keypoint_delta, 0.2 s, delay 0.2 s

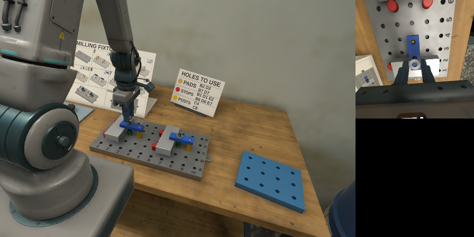R -144 436 601, 0 100 1, -26 1 -96, 25. Base. Camera 552, 5 58 81, 100 -9 0

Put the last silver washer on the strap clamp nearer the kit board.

R499506500497500490503500511 B500500500
